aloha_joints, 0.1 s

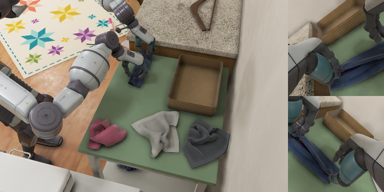R joints 97 20 -78 106 -145 85 -111, 715 127 63, 0 1 -100, 98 20 0, 37, tips 21 29 153, 30 87 155, 6 86 155. L joints 95 65 -76 114 48 -62 54, 728 297 57, 0 0 -100, -100 5 0, 0, tips 23 -51 151, 31 -69 154, 7 -64 152. Torso joints 400. Camera 1004 -855 1079, -16 63 -76, 97 23 -1
[1.664, 1.135, -1.321, 1.995, 0.846, -1.086, 0.939, 0.00, 0.023, -0.051, 0.151, 0.031, -0.069, 0.154, 0.007, -0.064, 0.152, 1.691, 0.357, -1.359, 1.845, -2.526, 1.488, -1.940, 0.31, 0.021, 0.029, 0.153, 0.030, 0.087, 0.155, 0.006, 0.086, 0.155, 0.400]

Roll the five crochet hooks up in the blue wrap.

[1.675, 1.124, -1.315, 1.981, 0.861, -1.095, 0.927, 0.00, 0.025, -0.074, 0.142, 0.029, -0.050, 0.146, 0.007, -0.059, 0.149, 1.698, 0.360, -1.355, 1.852, -2.517, 1.496, -1.941, 0.31, 0.022, 0.029, 0.153, 0.030, 0.087, 0.155, 0.006, 0.086, 0.154, 0.400]
